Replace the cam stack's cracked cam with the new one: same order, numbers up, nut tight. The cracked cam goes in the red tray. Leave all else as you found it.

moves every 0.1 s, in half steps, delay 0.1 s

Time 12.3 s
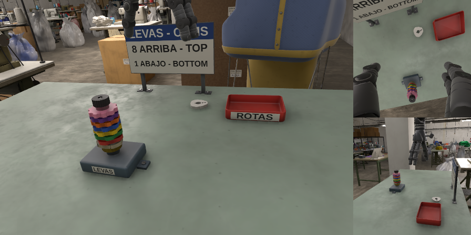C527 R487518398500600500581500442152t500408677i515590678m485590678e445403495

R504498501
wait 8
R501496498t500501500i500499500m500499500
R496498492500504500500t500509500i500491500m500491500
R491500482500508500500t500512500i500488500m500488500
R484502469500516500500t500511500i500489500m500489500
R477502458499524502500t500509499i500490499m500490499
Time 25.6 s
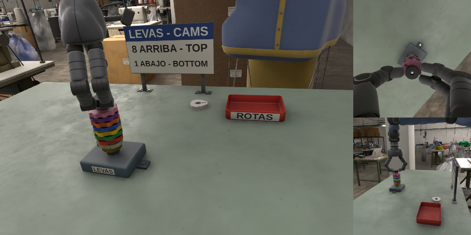C527 R461543356500600500510500400033t500471659i515527660m485527660e441445462

R504496501500596500500e502504494
R504496501500596500500e502504494
R504496501500596500500e502506494
R504498501500576500500
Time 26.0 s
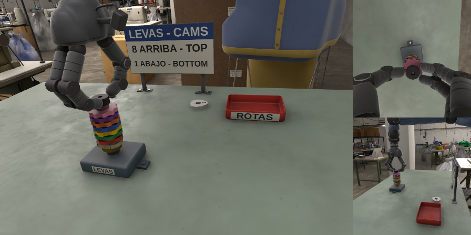C527 R462543356500600500442500418033t500471659i515527660m485527660e442445462

R503498500500538500500e502506494
hold
hold
hold
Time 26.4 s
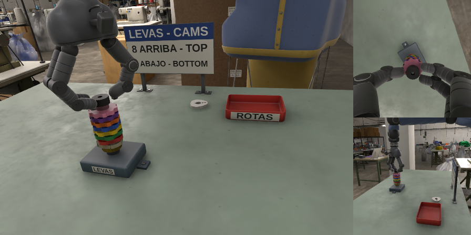C527 R462543356500600500423500436033t500471659i515527660m485527660e442445462

R504496501500494500500t500505500i500495500m500495500e504496498
R506496502500490500500e507488498
R506496502500488500500t500505500i500495500e505492497
R504498501500482500500t500503500i500495500m500501500
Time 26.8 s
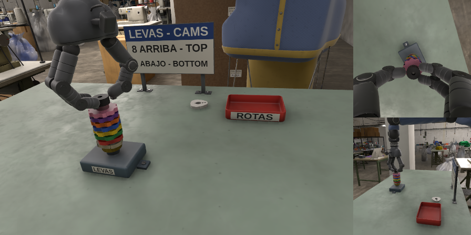C527 R462543356500600500427500432026t500476659i515523660m485524660e442443462

R502498501500452500500t500502500i500495500
R502498501500418500500t500498500i500498500e510484498
R502498501499402502500t500501499i500498499m500496499
R502498501499398502500t500505497i500496497m500493498
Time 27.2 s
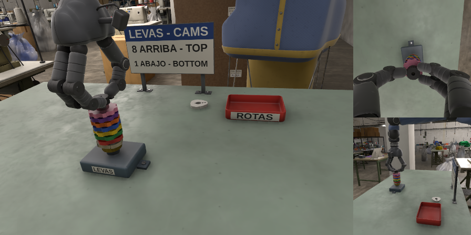C527 R462543356500600500462500408025t500476659i515520661m485525660e443441462

R500496500500398500500t500509495i500493496m500491497e513478497
R500496500500400500500
R500496500500400500500t500509496i500494498m500492497e515476494
R501496498500398500500
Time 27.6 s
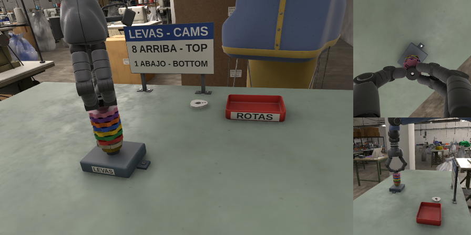C527 R462543356500600500535500406021t500477658i515518659m485523660e445435462

R501496498500398500500m500492497e519472492
R501496496500400500500
R502496494500398500500e526470490
R502498494499396502500
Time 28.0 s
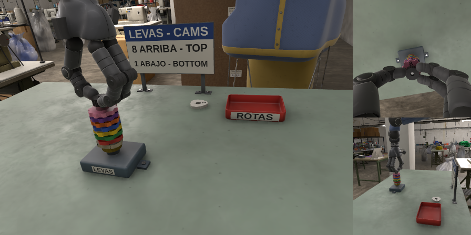C527 R461543357501600500589500455021t500477659i515517659m485522660e449429462

R505498494499396502500
R505498494499394502500e531468487
R506498492500394500500
R508498493499394502500
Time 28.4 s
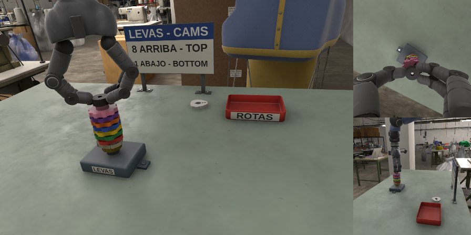C527 R461543356501600500595500531021t500477658i515518659m485522660e454421462

R509498492499394502500
R511498493499390502500e539468483
R512498494499388502500e545464482
R514498496499388502500e544468484
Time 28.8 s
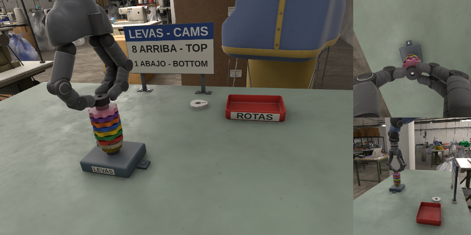C527 R460543356501600500545500589021t500477658i515518659m485522660e460414461

R515498497499388502500e543470485
R517498498500392500500e541474484
R516498500500398500500e531482487
R517498501498402499500e516494493
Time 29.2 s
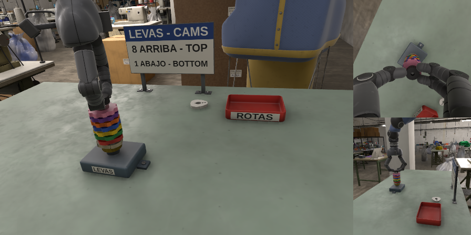C527 R460542355500600501467499594021t500477658i515518659m485523660e470406458

R516500503498402499500e504502495
R515500504498402499500e498506496
R515500504498402499500e495508496
R513500506500404500500e493512497
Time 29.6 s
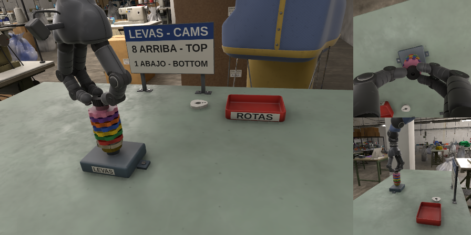C527 R461542355500600500413500549021t500477658i515519660m485523660e473403458

R512500507500404500500e493510497
R511500506498404499500e494508498
R509500508498424499500e494510498
R508500506500462500500e494512495
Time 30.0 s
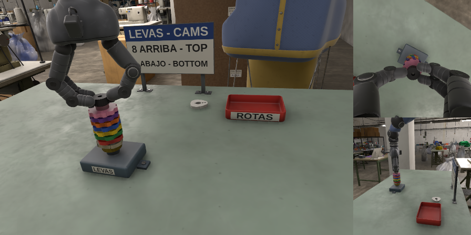C527 R462542355500600500402500482021t500478658i515519660m485524660e473403458

Ri500492496m500490496
hold
hold
R503496503500500500500
hold
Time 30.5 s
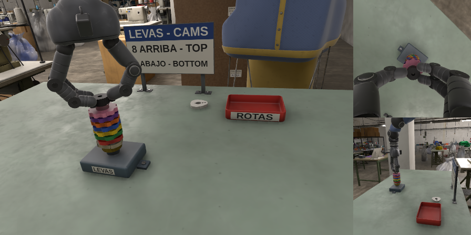C527 R462542355499600500404499472021t500478658i515519660m485524661e472403458

hold
hold
R505498504500508500500t500505498i500495498m500494498
R505500507501512498500t500501500i500499500m500499500e477522500
R505500507500514497500t500499500i500501500m500501500
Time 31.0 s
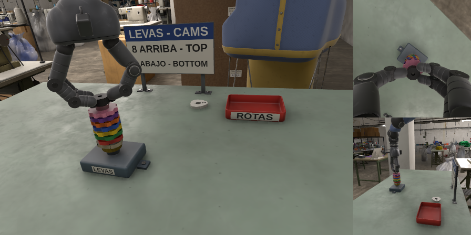C527 R462542355499600500404499473021t500478658i515519660m485524661e472403458

R503502505501522498500t500497500i500502500m500502500
R503500505500556500500t500496500i500504500m500504500
R505500504500592500500t500495500i500506500m500505500
R503500503500610500500i500506500
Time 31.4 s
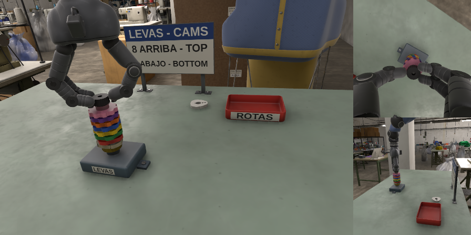C527 R462542355500600500400500494026t500475659i515522660m485526661e468406459

R503500500500612500500i500505499m500500499
R503498497500610500500i500502500m500498499
R504498498500608500500
R503498500502606501500i500499500
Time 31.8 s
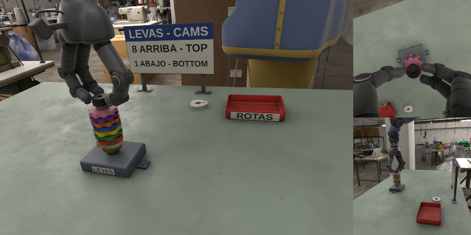C527 R462543356500600500427500568034t500472659i515528660m485528660e459415461

R500496500500606500500e478538495
R503498500500606500500
R503496500500606500500
R502498501500604500500
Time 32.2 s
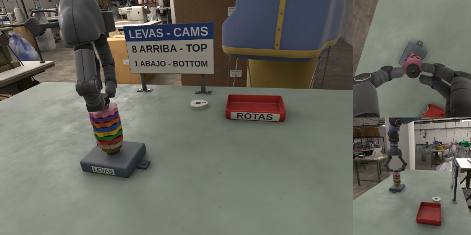C527 R462542355500600500497500600034t500471659i515528660m485527660e453423462

R500498500500602500500
R502498501501602498500e486536492
R502498501502600501500
R504498501502600501500
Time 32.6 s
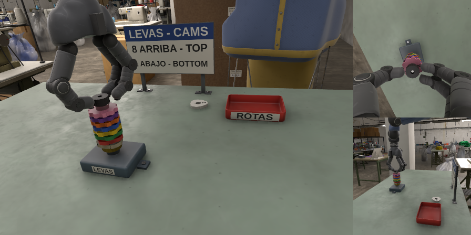C527 R461543355500600500567500574034t500472659i515528660m485527660e448430462

R504498501500600500500
R503498503500602500500e487534497
R502498504500602500500
R503496503500600500500
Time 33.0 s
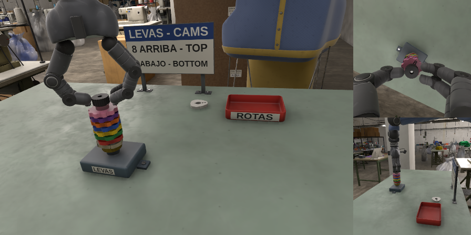C527 R461543356500600500600500509034t500471659i515528660m485527660e445437462

R503496503500600500500e493528492
R504496501500600500500
R504498501500600500500
R504498501500598500500e495526493
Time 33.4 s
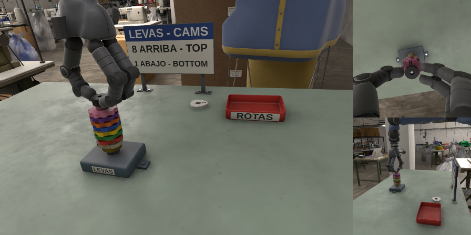C527 R461542356500600500579500439034t500471659i515528660m485527660e442442462

R504498501500596500500e499516492
R504498501500596500500e501510493
R504498501500596500500e502508494
R504496501500596500500e502506494
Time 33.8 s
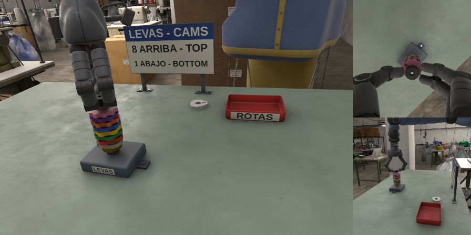C527 R461543356500600500519500402034t500471659i515528660m485527660e441445462

R504496501500598500500e502506494
R506496499500598500500e503506493
R506498499500596500500e504504495
R504496501500574500500
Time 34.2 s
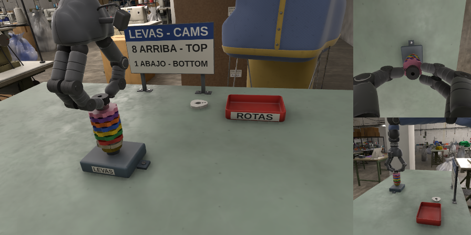C527 R462543356500600500449500414034t500471659i515528660m485527660e442446462

R503496503500538500500
R502498501
R503498500
hold
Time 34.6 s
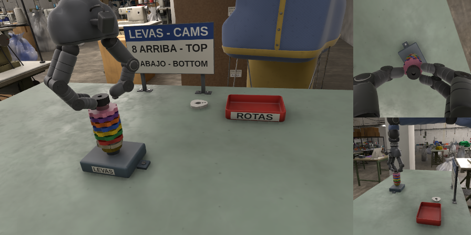C527 R462543356500600500423500436034t500471659i515528660m485527660e441446462

hold
R503496500500494500500t500504500i500496500m500496500e505490497
R504496501500490500500t500505500i500495500m500495500e508484496
R504496501500488500500i500495500m500495500e507488498
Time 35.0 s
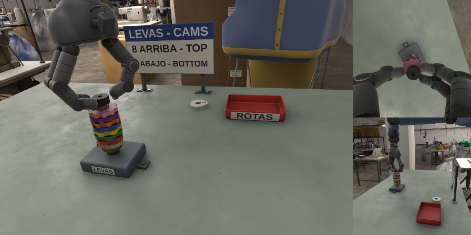C527 R462543356500600500424500435032t500472659i515527660m485527660e442445461

R503500503500482500500t500503500i500495500m500499500
R502498501500450500500t500502500i500495500m500501500
R502498501500418500500t500503500i500495500m500501500e508486496
R502496501500402500500t500499499i500500499m500499499
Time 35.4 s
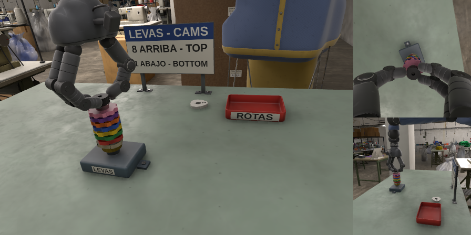C527 R462543356500600500439500421024t500476659i515521660m485524660e443442462

R502496501499400502500t500503497i500498498m500495498e511476499
R500498500500400500500t500507495i500496497m500492497
R500496500500398500500t500509495i500494497m500492497
R500496500500398500500e513478497
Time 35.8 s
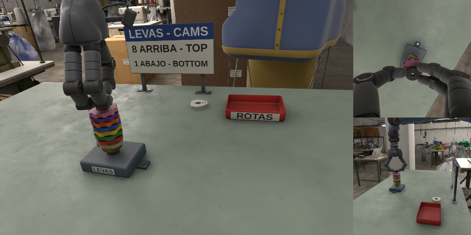C527 R462543356500600500507500400022t500476658i515519659m485523659e445436462

R500496497500398500500t500510496i500495499m500493498e518470497
R500496497500398500500t500509496i500495498
R501496496500398500500
R502496494500400500500m500493497e523472490
